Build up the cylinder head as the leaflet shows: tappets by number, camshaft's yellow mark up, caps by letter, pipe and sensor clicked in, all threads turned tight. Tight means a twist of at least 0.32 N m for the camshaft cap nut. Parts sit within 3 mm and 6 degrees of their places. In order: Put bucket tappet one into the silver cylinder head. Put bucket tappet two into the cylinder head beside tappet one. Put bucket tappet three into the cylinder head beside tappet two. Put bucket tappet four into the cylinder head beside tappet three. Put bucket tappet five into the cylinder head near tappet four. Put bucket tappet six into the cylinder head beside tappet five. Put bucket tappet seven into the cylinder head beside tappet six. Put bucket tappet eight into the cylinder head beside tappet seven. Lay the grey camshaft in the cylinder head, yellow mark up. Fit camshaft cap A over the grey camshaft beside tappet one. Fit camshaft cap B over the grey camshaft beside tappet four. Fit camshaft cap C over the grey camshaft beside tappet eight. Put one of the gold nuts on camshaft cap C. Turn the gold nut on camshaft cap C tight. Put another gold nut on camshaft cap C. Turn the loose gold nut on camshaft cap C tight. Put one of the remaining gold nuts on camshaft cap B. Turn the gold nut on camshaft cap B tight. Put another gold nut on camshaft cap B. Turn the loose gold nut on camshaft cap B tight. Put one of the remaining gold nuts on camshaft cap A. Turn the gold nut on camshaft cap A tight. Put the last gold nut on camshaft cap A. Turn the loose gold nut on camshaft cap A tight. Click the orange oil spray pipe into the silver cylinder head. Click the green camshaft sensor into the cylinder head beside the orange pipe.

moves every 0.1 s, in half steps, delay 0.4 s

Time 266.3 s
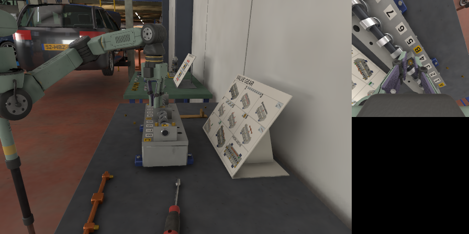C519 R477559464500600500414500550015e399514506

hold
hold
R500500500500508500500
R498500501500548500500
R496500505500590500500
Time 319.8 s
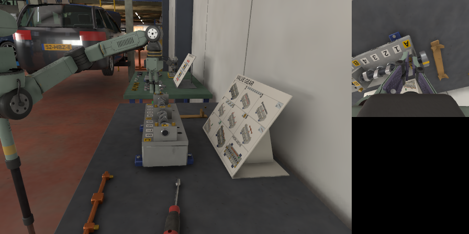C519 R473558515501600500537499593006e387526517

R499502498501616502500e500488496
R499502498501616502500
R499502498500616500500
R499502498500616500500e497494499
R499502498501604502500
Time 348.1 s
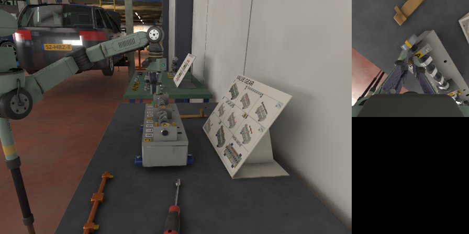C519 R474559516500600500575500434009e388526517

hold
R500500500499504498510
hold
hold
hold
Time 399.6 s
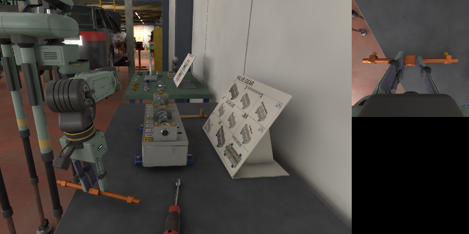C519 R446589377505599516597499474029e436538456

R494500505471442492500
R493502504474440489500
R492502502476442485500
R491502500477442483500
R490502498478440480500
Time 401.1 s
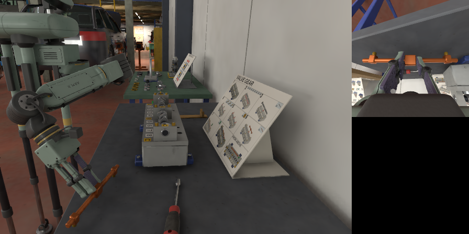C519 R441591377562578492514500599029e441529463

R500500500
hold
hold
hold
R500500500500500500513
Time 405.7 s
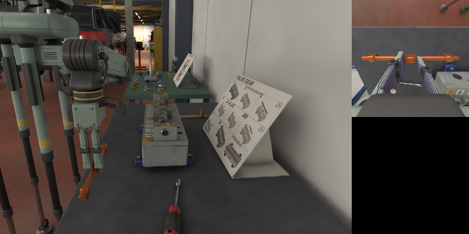C519 R448568378500600500491500600029e443529466

R574472585
R576486589
R576496589e542506575
R574500590e536510574
R572502593
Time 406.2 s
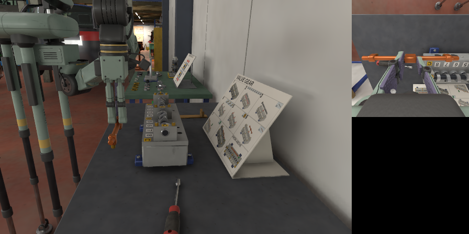C519 R462546394500600499491501600029e447518477

R566500596
R562500601
R554500603
R542500607
R532502612
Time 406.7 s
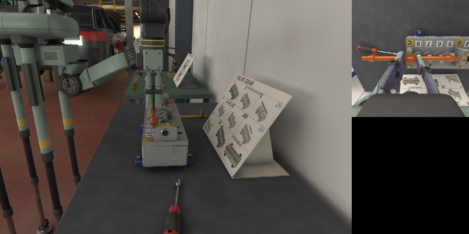C519 R482545419500600499491501600029e458519499

R519502614e493490607
R510512610e488492606
R504546581
R504580546
R502580517
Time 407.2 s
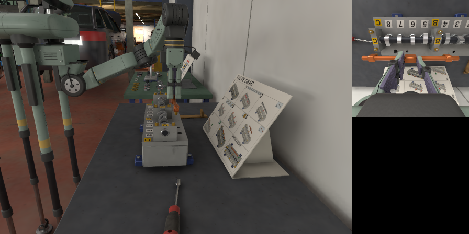C519 R496545448500600499491501600029e462520525

R500556504
R498528501
R500508500
hold
hold
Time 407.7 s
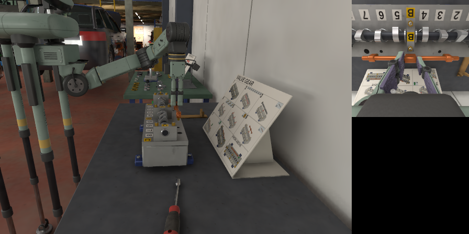C519 R497559467500600500491500600029e461525545

R500506500
R500516500
R502520499
R500518500
R500510500
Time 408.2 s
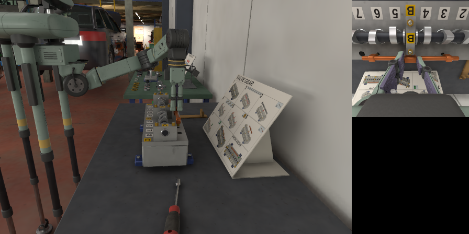C519 R497563467500600500491500600029e462527546

hold
hold
R500510500
R500518500e497494504
R500526500e495492507
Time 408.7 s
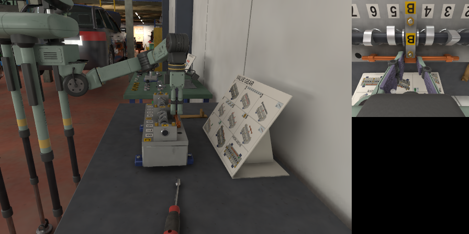C519 R497566467500600500491500600029e462529547

R500530500e496496509
R500532500
hold
R500530500501500502500
hold
R500526500
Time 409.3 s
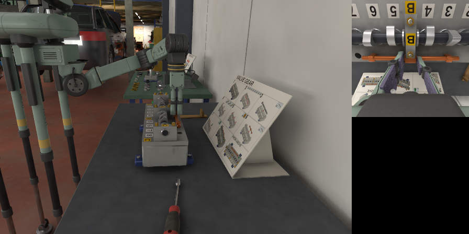C519 R497567467501600499491501600029e461526548

R500512500
R500498500
R500496500
hold
hold
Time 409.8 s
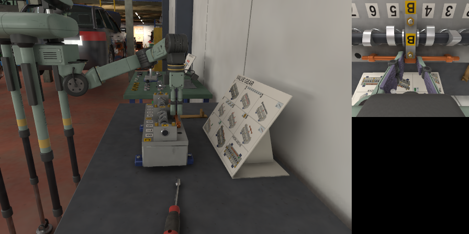C519 R497567467501600500491501600029e461526548

R500496500500500500512
hold
hold
hold
hold
hold
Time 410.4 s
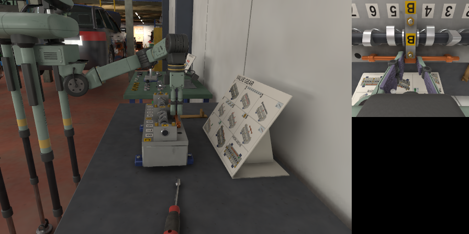C519 R497567467501600500491500600030e461525548

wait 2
R499474503
R497444508500504500500
R490422528500512500500
R485414553501520502500
R478436584501528502500
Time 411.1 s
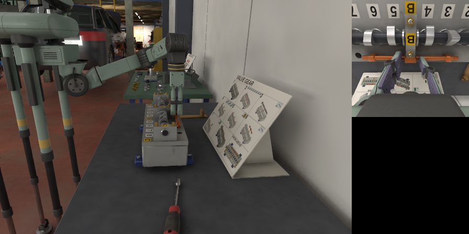C519 R497566467501600500491500600041e461525548

R472468605500536500497
R470496615500540500500
R470512620503542501500e446514603
R469518618503542501500e434504598
R467518619501544502500e425502594
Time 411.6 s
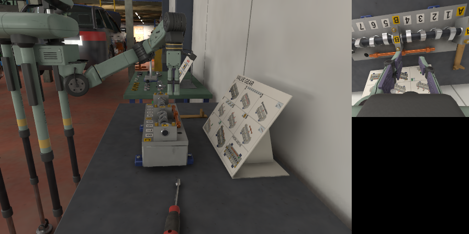C519 R494548479500600500506500600041e455518554

R468518616501542502500e416498585
R470518615501542502500e414502577
R470516615501542502497e410504570
R469518618501542502500e407510564
R468518616501540502500e403504553
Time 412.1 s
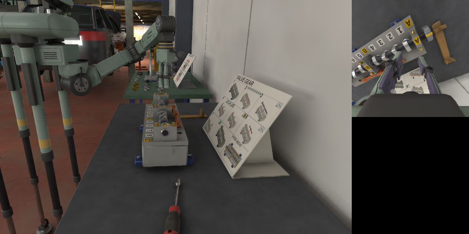C519 R486549511501600500544500590038e439520582

R469516618503542501500e403502544
R468516616503542501500e406504536
R470516615500542500500e411508529
R471518617500542500500e409500520
R470522615503542501497e419510518
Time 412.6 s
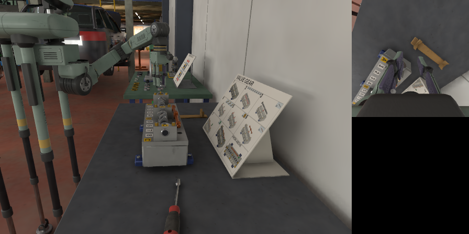C519 R477554543501600499575500566035e413522601

R471536608503540501497e428512513
R473558600501536502497e434520512
R479580576500528500500
R487594552502520499500
R495580525502510499500
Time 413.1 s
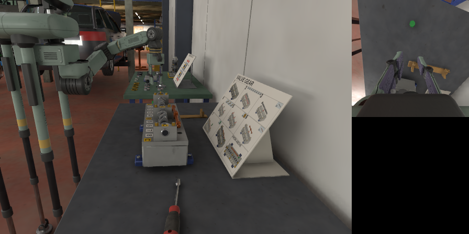C519 R468559574501600500595500532035e388524608

R498560510
R500530500
hold
hold
hold
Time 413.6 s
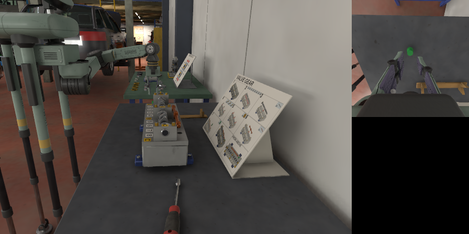C519 R464580593500600499600500510032e376535612

R500500500500502500500
hold
R500512500
R502532499
R501544497
R499546498
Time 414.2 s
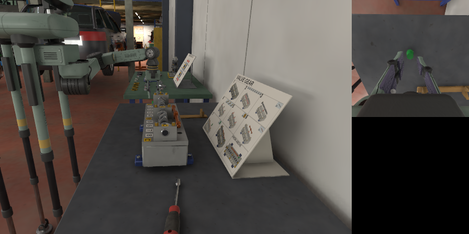C519 R463584593500600500600500509032e376537613

R500534500
R500516500
hold
hold
R500500500500500500476
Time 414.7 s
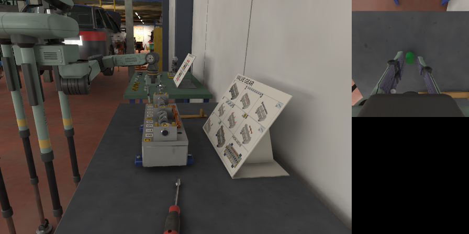C519 R464592593500600500600500509032e376541613

hold
hold
hold
hold
hold
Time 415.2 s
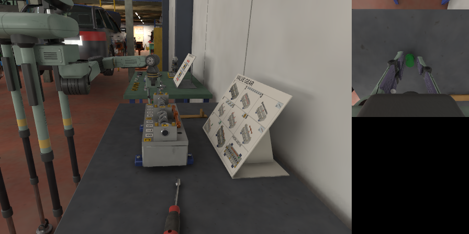C519 R464594593500600500600500509029e376542613

hold
hold
hold
hold
R499470498
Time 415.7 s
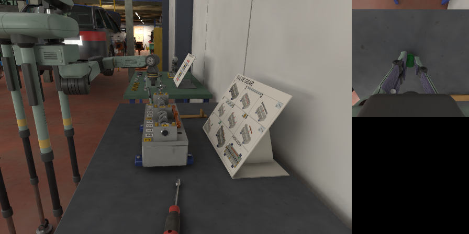C519 R464594593500600500600500509017e376542613

R500438496
R503408489
R507390478
R507388462
R512390446
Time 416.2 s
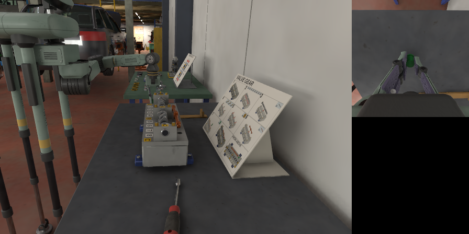C519 R464590592501600500600499509016e376541613

R518404427
R521418410
R522438396
R525456388e568462471
R528474381e584484474
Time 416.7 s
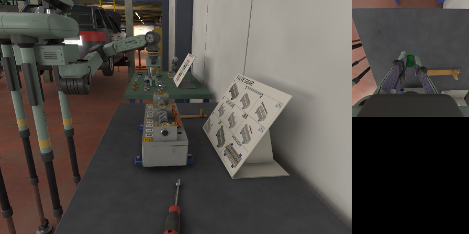C519 R466560582501600500600499509016e381526610

R529486379e585486469
R528496377
R527500380
R528502377e596496450
R530502376e596502443
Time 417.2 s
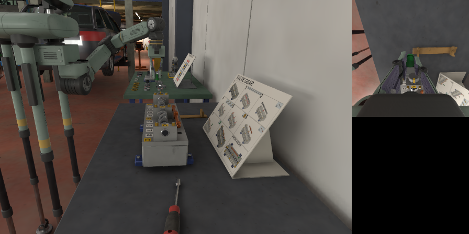C519 R473547552500600500600500509016e399514602

R530502376e599510435
R528500377e593508427
R528502377
R527502380e575502411
R528500377e578514403
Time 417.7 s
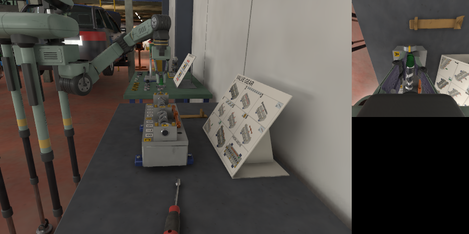C519 R481547518500600501600500509016e424510588

R531502378
R530502380
R529500379
R530502376
R531502378
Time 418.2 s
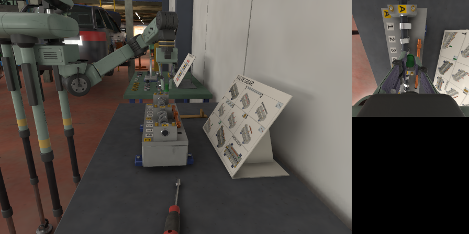C519 R488547484500600500600500509016e447511564

R531506382
R529516383
R527546400499500498500
R521574424
R514574459
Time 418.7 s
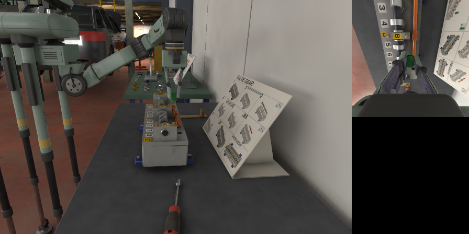C519 R496547451499600500600501509016e458511532

R509560486
R505534502
hold
hold
R500500500
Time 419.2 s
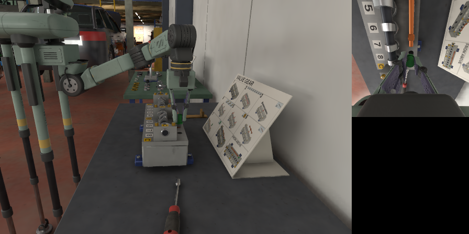C519 R500562429500600501600500509016e460520508

R500502500
R500510500
R500518500
R500522500
R500520500
R501512502
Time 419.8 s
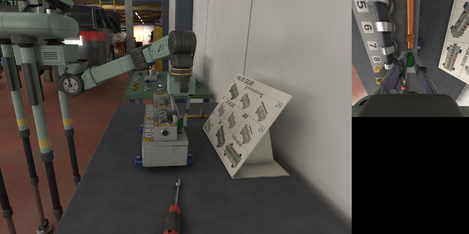C519 R501565430500600500600500509016e461522509

R500504500
hold
hold
R500512500
R500518500
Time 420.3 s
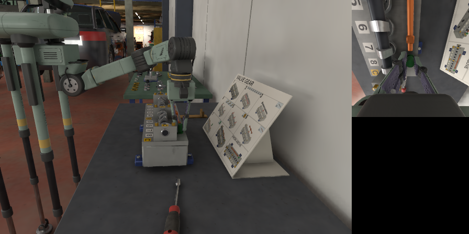C519 R501569430500600500600500509016e462523510

R500526500
R500532500
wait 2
R500514500
R500500500
R500496500
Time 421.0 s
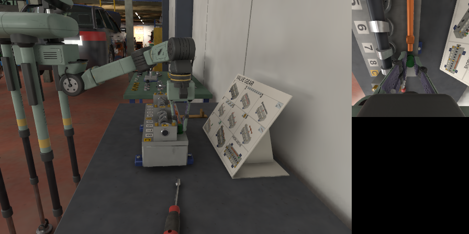C519 R501570430501600499600499509016e462524511

hold
hold
R500496500500500500512
hold
hold
hold
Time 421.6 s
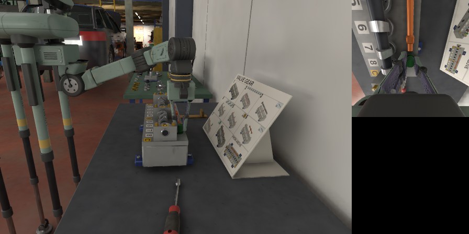C519 R501570430500600500600500509016e462523510

hold
hold
R500478500
R497452499
R493424499
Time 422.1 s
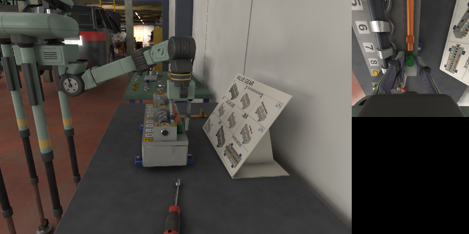C519 R501569430501600500600499509028e462523510

R490408498500500500507
R483400498
R471402497500500500518
R453410496
R434426494500500500526
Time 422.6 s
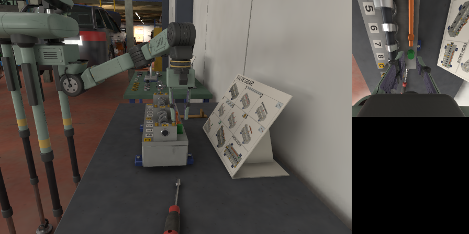C519 R500557430500600500600500509029e460519508

R419448493
R418468493503500501516
R438494494
R462516497
R486516498
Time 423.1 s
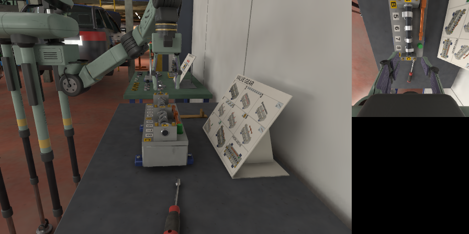C519 R487533428501600499600499509059e453507505

hold
hold
R500502500
hold
hold
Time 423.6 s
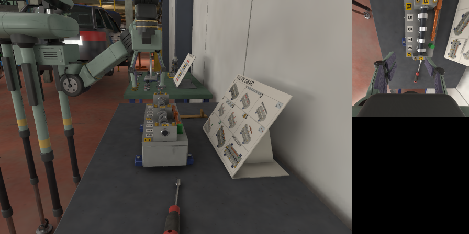C519 R475532427501600500600499509070e452504508

hold
hold
hold
hold
hold
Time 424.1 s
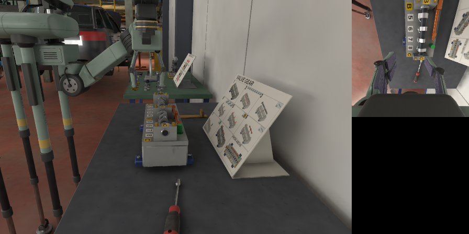C519 R475532427500600500600500509070e452504508

hold
hold
hold
hold
hold
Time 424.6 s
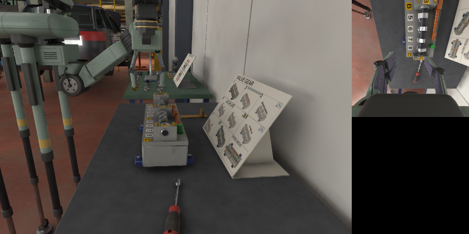C519 R475532427500600500600500509070e452504508

done
